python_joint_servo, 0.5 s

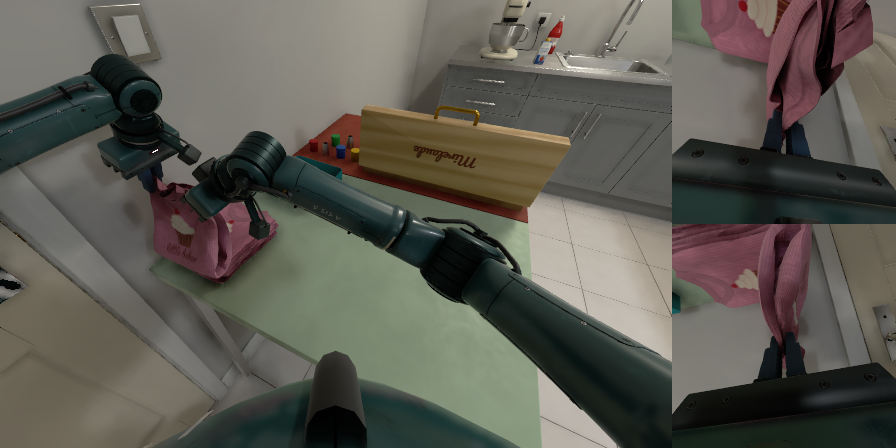R joints 65 -8 -63 80 -134 62 13, 490 247 1013, 36 70 -62, -89 45 -1, 7. L joints 90 51 -81 89 65 -103 -82, 547 365 1018, 20 38 -91, -90 44 -1, 7. Torso joints 381. Base. Head 0 43. Camera 112 0 1314, 73 0 -68, 0 -100 0
right.servo_j([1.136, -0.144, -1.106, 1.400, -2.339, 1.078, 0.229])
right.gripper.move(0.007)
left.servo_j([1.576, 0.886, -1.421, 1.561, 1.131, -1.789, -1.437])
left.gripper.move(0.007)
torso.move(0.381)
base.move(0.000, 0.000, 0.000)
head.move(-0.001, 0.752)

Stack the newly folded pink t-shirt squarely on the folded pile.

right.servo_j([1.120, -0.116, -1.099, 1.334, -2.293, 1.021, 0.143])
right.gripper.move(0.006)
left.servo_j([1.548, 0.794, -1.439, 1.442, 1.098, -1.751, -1.452])
left.gripper.move(0.005)
